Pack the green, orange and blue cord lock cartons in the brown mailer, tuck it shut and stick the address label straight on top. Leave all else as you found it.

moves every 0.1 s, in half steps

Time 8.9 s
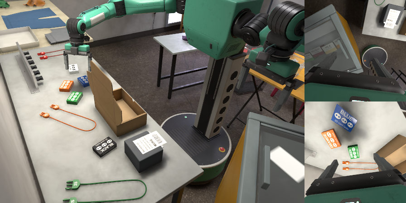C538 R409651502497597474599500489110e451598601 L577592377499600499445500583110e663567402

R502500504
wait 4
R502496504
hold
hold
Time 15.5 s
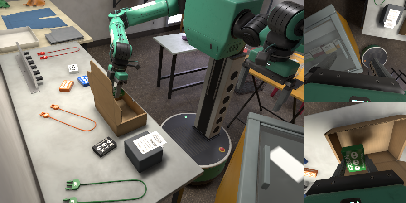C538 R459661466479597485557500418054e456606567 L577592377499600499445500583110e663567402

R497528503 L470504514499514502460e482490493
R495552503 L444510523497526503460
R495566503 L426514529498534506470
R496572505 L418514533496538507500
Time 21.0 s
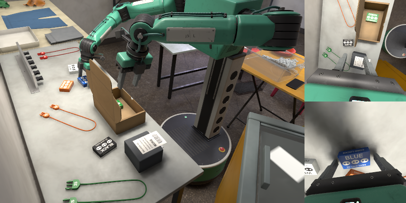C538 R406684525480597484563500423110e456610617 L481611413476597509581515557050e588551400

R502504501
hold
hold
R503498500499500502472
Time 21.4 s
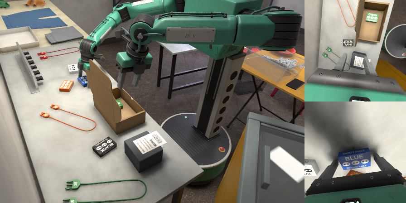C538 R406685525480597484563500422110e456610617 L481611413476597509581515557050e588551400

hold
hold
R502496501
hold
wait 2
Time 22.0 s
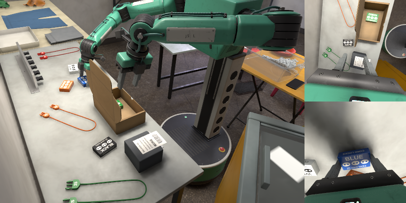C538 R406685525479596484563500422084e456610617 L481611413476597509581515557050e588551400

R502490501
R502478501e494488495
R503456500500502500500e493478499
R504436498
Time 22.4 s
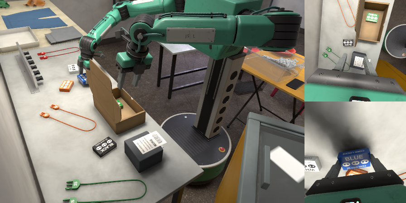C538 R406681525479596484563500422084e455607618 L481611413476597509581515557050e588552400

R505420497
R509416492
R528430476501502498500
R549450455
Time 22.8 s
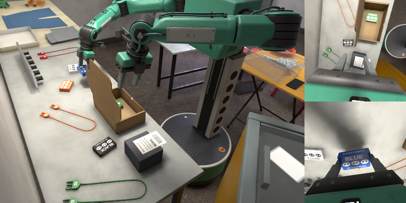C538 R409666523479597484562500422084e454602619 L481611413476597509581515557050e588551400

R565468437500502500500e489494457
R573476428e488494448
R579480425
R579482428500502500500
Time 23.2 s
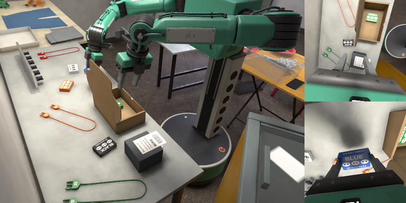C538 R423660509479597484561500421084e452601609 L481611413476597509581515557050e588551400

R577482426
R576484425
R570488420e497502417
R561496415500502500500e501502409
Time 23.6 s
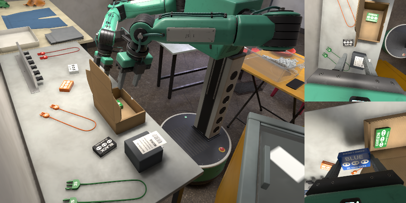C538 R440657491479597484560500420084e451602595 L481611413476597509581515557050e588551400

R555500410e506506403
R551504407498502499500e511510402
R550504406
R550504406500502500500
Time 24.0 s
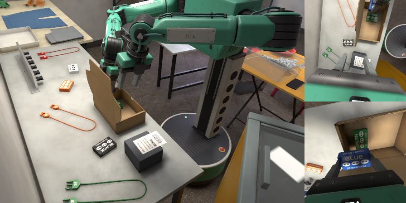C538 R450659471479597485559500419084e453603575 L481611413476597509581515557050e588551400

R550504406
R550504406
R549504408e538504404
R546504414499502502500e540498411
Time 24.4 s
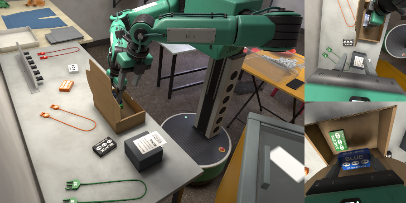C538 R459660453479597485558500419084e460605554 L481611413476597509581515557050e588551400

R537502434
R527500455
R512500479
R504498495
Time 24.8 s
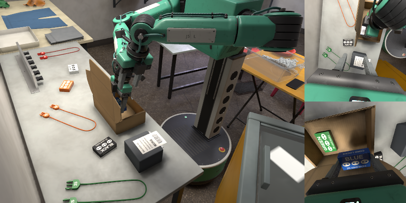C538 R465661442479597485558501418084e466605543 L481611413476597509581515557050e588551400

hold
hold
hold
hold
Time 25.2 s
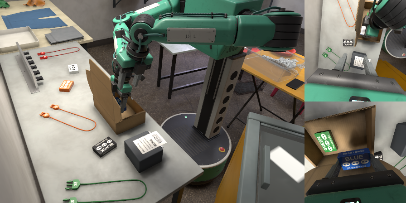C538 R465661442479597485558500418084e466605544 L481611413476597509581515557050e588551400

hold
R499498504
hold
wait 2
R497504510
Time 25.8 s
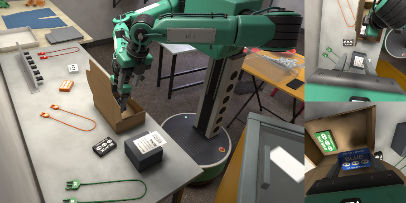C538 R465661443479597485558500418084e466605544 L481611413476597509581515557050e588551400

R492514516
R489532519
R490548518500498500500
R495560512
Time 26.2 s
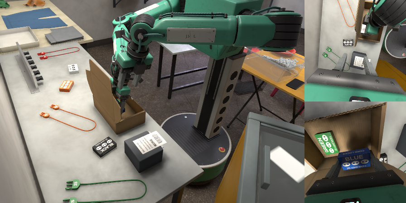C538 R463666445479597485558500418084e465608547 L481611413476597509581515557050e588551400

R499562504e511528496
R503560503e512526495
R502550504e512526495
R502536504e511522496
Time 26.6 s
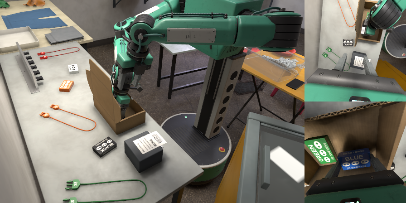C538 R463679446479597485559500419084e467614547 L481611413476597509581515557050e588551400

R500524503e509514495
R500514503e505508497
R500508503500500500512
R500502503
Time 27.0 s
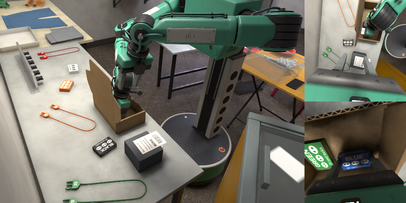C538 R463684446479597485559500419094e468616546 L481611413476597509581515557050e588551400

hold
hold
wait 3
R500486503
R502472504
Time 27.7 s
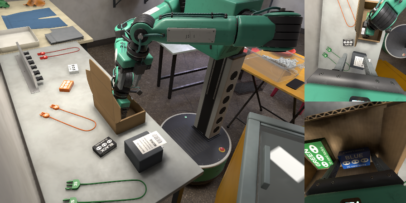C538 R462683446479597485559500419096e468616546 L481611413476597509581515557050e588551400

R505446504500504500500
R505426507500506500514
R503416518500510500500e481462513
R495422535500512500500e476464522
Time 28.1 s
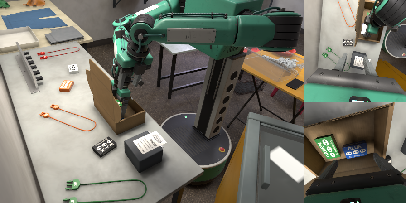C538 R463668448478597486554500416110e465610548 L481611413476597509581515557050e588551400

R476446560500514500500e470476545
R458474582500516500500e466490568
R446492596500516500500e466498584
R443496599500516500500e471500588
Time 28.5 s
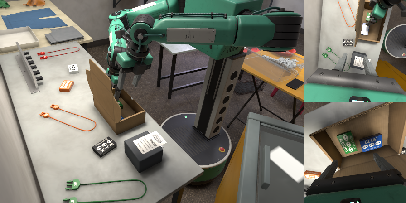C538 R454663465476596488545500411110e458606562 L481611413476597509581515557050e588551400

R444498602500516500500e475500589
R444498602500516500500e480498590
R442500600501514498500e484498591
R442500600501514498500e488494586
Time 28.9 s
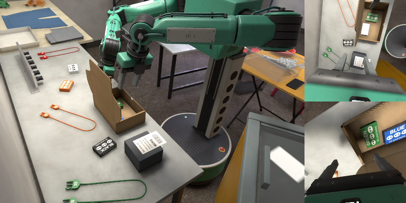C538 R442663485476597491535500406110e453606581 L481611413476597509581515557050e588551400

R441500602500516500500
R441498599500516500500
R434498588500516500500
R425500570500516500500
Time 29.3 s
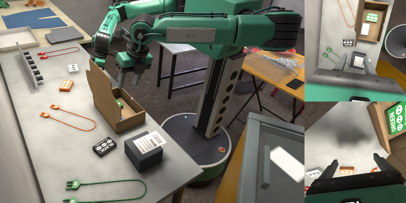C538 R428663505475597493524499403110e452605600 L481611413476597509581515557050e588551400

R410504545500516500500e498490514
R399506525502516501500
R389506514502514501500
R389508511500514500500
